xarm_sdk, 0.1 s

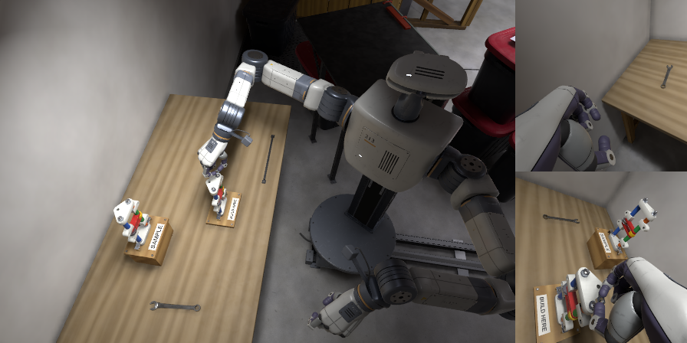R 498 -392 214, 3 5 -100, 99 -13 2, 2, tips 18 33 107, 19 57 109, 7 44 67, -10 41 60, -22 40 55. L 632 138 278, 2 -36 -93, -100 4 -4, 14, tips 17 -26 107, 17 -68 108, 6 -43 74, -10 -40 66, -22 -39 60. Base. Camera 840 169 1157, -39 -40 -83, -68 73 -4
right.set_servo_cartesian([497.7, -391.7, 214.4, 178.9, -2.9, 82.9])
right.set_gripper_position(18)
right.move_thumb(17.9, 33.4, 106.5)
right.move_index(18.8, 57.1, 108.5)
right.move_middle(6.7, 43.7, 67.5)
right.move_ring(-10.2, 40.6, 60.2)
right.move_little(-21.6, 40.4, 54.6)
left.set_servo_cartesian([632.3, 138.2, 278.0, -177.7, -21.3, -93.1])
left.set_gripper_position(125)
left.move_thumb(17.4, -26.5, 106.7)
left.move_index(17.2, -67.6, 107.8)
left.move_middle(6.4, -43.4, 74.0)
left.move_ring(-10.1, -39.9, 66.2)
left.move_little(-21.7, -38.8, 59.7)
base.move(0.0, 0.0, 0.0)

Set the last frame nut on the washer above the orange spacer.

right.set_servo_cartesian([497.8, -393.3, 209.7, 178.9, -2.9, 81.1])
right.set_gripper_position(0)
right.move_thumb(18.4, 35.9, 104.7)
right.move_index(19.5, 52.7, 106.3)
right.move_middle(6.7, 43.7, 68.1)
right.move_ring(-10.4, 40.9, 60.1)
right.move_little(-21.2, 40.3, 54.5)
left.set_servo_cartesian([632.2, 138.2, 278.0, -177.7, -21.3, -93.1])
left.move_thumb(17.2, -26.0, 106.5)
left.move_index(17.1, -67.7, 107.5)
left.move_middle(6.4, -43.5, 74.2)
left.move_ring(-10.2, -39.8, 66.2)
left.move_little(-21.4, -38.8, 59.7)
